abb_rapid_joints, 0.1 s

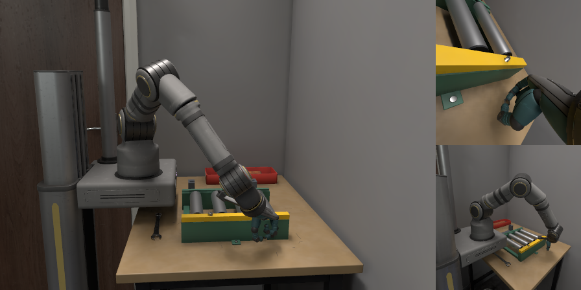R joints 72 51 27 99 33 31 -110, 414 -262 26, 1 0 -100, 90 44 1, 4, tips 15 26 90, 16 48 91, 6 37 53. Torso joints 579. Base. Camera 203 -1097 465, 10 97 -21, 100 -10 1
MoveAbsJ [72.4,51.0,26.5,99.3,33.1,31.4,-110.3], vmax, fine, tool0;
g_MoveTo 3.6;
Set_thumb [15.0,26.5,90.1];
Set_index [15.5,48.1,91.4];
Set_middle [5.8,37.2,53.3];
Set_torso [578.6];
Set_base [0.0,0.0,0.0];

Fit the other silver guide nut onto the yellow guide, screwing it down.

MoveAbsJ [69.3,48.3,25.4,90.8,23.5,51.1,-112.7], vmax, fine, tool0;
g_MoveTo 0.0;
Set_thumb [15.7,30.9,88.5];
Set_index [16.3,43.7,89.3];
Set_middle [5.8,37.2,53.2];
Set_base [0.1,0.0,0.0];
